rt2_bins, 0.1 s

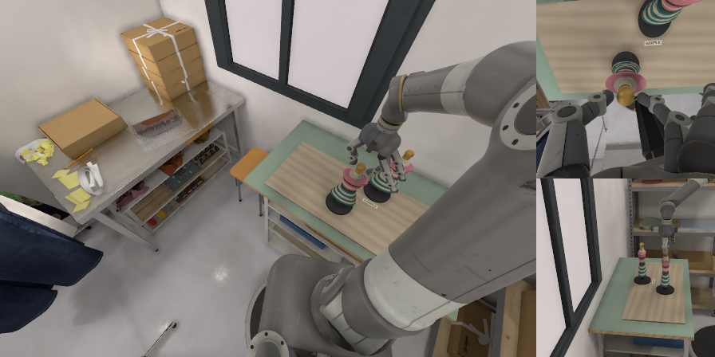R 506 -70 300, 0 0 -100, -54 -84 0, 39, tips 0 -33 176, 30 123 158, 0 30 178, -30 124 158. Base. Camera 10 170 869, 55 11 -83, 19 -98 0

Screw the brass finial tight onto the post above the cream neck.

0 128 128 128 128 128 167 189 128 128 128 128 128 128 128 128 128 128 129 127 128 128 128
